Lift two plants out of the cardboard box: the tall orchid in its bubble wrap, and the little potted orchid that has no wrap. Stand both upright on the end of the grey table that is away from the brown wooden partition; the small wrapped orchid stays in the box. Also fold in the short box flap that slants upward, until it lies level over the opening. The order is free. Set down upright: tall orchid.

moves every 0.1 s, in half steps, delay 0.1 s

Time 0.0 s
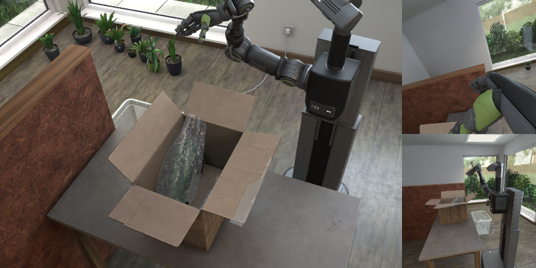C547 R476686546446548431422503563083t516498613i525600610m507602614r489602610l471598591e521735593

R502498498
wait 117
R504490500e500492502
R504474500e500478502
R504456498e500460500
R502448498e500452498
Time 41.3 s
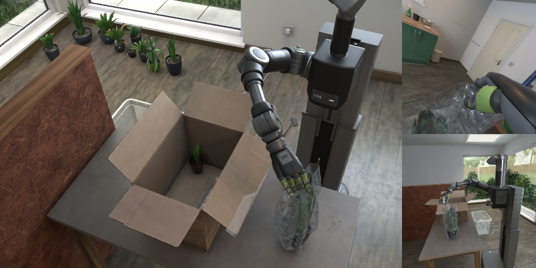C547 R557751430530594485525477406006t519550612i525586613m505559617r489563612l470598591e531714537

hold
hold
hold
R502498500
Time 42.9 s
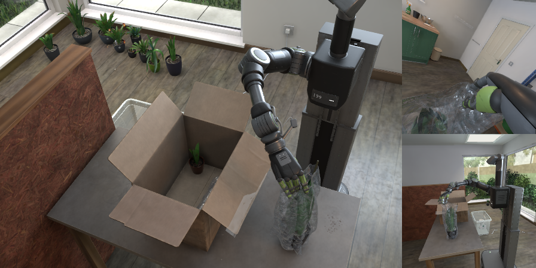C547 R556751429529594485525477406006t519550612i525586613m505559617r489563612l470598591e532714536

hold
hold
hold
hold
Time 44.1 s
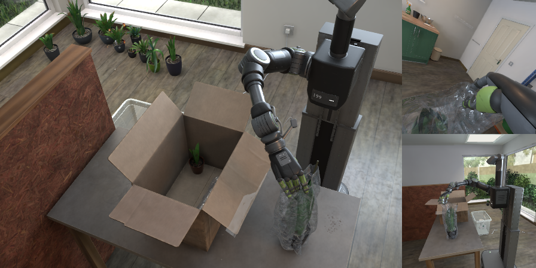C547 R556751429529594485525477406006t519550612i525586613m505559617r489563612l470598591e532714536

hold
hold
hold
hold
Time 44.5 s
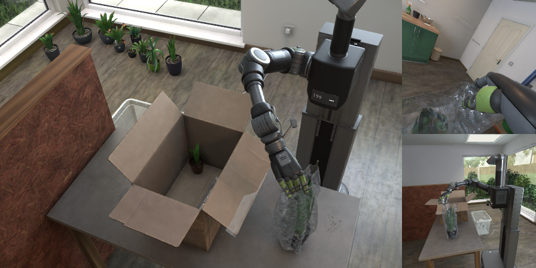C547 R556751429529594485525477406006t519550612i525586613m505559617r489563612l470598591e532714536

hold
hold
hold
Rt500514494i500499501l501499501
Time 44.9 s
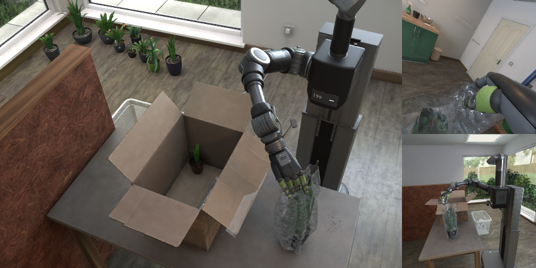C547 R556751429529594485525477406006t519550612i525586613m505559617r489563612l470598591e532714536

Rt498504498i500494501m501494497r500502500l501491504
Rt497490501i500487501m502504498r500505500l501483507
Rt497483501i500485500m501505496r500506500l501480507
Rt497480501m500508497
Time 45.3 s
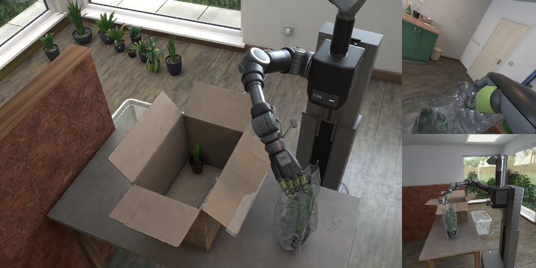C547 R556751429529594485525477406006t519549612i525580614m506561617r489565612l471589595e532714536

Rm500509499
Rt499494500m500505500l501494501
Ri500502500l500498500
Rt501506499m500498500r500497500l500496500
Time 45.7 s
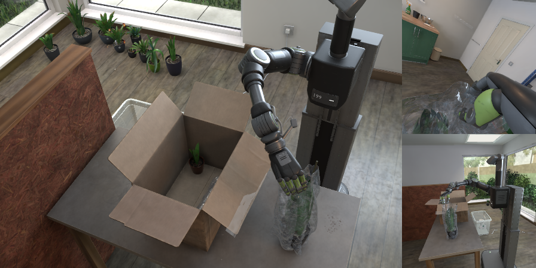C547 R556751429529594485525477406023t516530613i525570613m506569614r489570612l472574599e532714536

Rt501513496i500499500m500496499l500495500
Rt502517495i499495500m500495499
Rt501512496
Rt501506498i500497500
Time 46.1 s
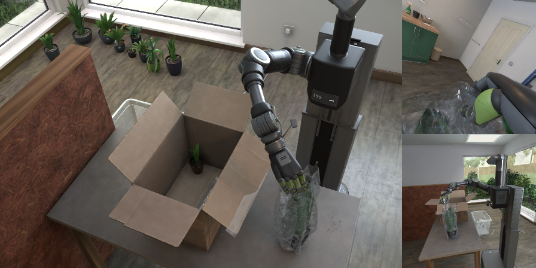C547 R556751429529594485525477406010t517541610i525570614m506566613r489567612l473566599e532714536

Rt500497501i500501500m500502500r500502500l499505500
Rt499487504i501505501m500507501r500506500l499509500
Rt499482504i501507500m500509501r500507500
Rt499485503l500507499
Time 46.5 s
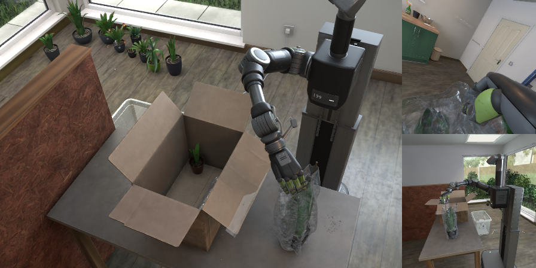C547 R556751429529594485525477406011t517541610i524569614m506567613r489569612l472569599e532714536

Ri500503500
hold
hold
Rt500495500i500504500m500505500r500505500l500506499
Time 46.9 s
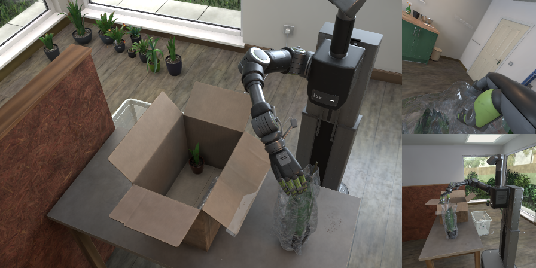C547 R556751429529594485525477406031t516527613i525574614m506574614r489574612l473573599e532714536

Rt500495500i500505500r500506500
Rl499506499
Rl499505499
Rt500499500
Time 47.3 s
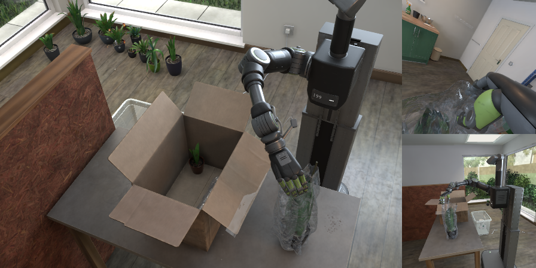C547 R556751429529594485525477406040t516522613i525578614m507579614r489579612l473577599e532714536

hold
hold
Rt500498500i500502500m500502500r500501500l500504499
Rt500495500i500505500m500505500r500505500l500506498
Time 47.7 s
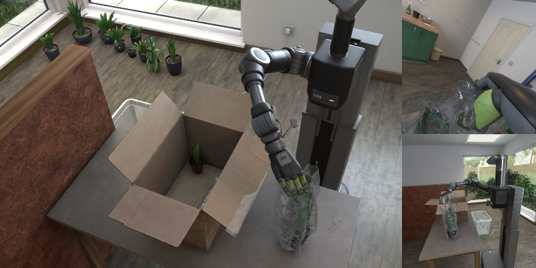C547 R556751429529594485525477406041t516521613i525579614m507579614r489580612l472578598e532714536

Rt500495500
hold
hold
hold
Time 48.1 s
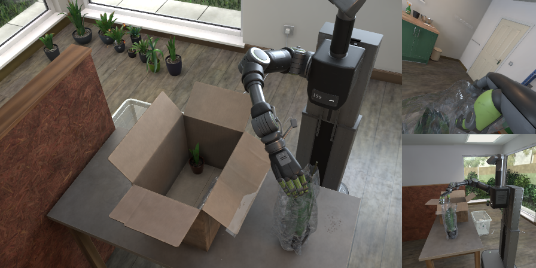C547 R556751429529594485525477406050t516517613i525584614m507584614r489584612l473581598e532714536

hold
Rt500494500i500505499m500505500r500505500l499506498
hold
Rm500504500l499506498
